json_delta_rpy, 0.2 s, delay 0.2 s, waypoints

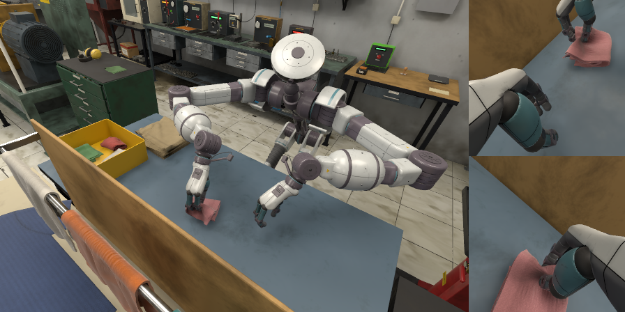R 850 -13 70, 5 2 -100, 97 26 5, 4, tips 22 47 152, 29 72 154, 6 71 154. L 733 236 78, -1 0 -100, -94 34 1, 39, tips 22 -28 153, 30 -88 155, 5 -88 155. Base. Camera 1312 462 825, -65 -45 -61, -60 80 5

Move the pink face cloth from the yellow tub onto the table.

{"right": {"position": {"x": 22.0, "y": 2.3, "z": -22.1}, "rotation": {"roll": -0.8, "pitch": 3.0, "yaw": -0.1}, "grip": 0.00, "thumb": {"thumb_x": 2.1, "thumb_y": 25.2, "thumb_z": -10.0}, "index": {"index_x": -0.2, "index_y": -18.4, "index_z": -7.4}, "middle": {"middle_x": 0.5, "middle_y": -8.7, "middle_z": -4.0}}, "left": {"position": {"x": 0.1, "y": 0.5, "z": 0.5}, "rotation": {"roll": 0.0, "pitch": -0.2, "yaw": 0.0}, "grip": 0.32, "thumb": {"thumb_x": -0.7, "thumb_y": -0.6, "thumb_z": 0.0}}, "base": {"forward": 0.1, "left": 0.3, "turn_left": 0.0}}
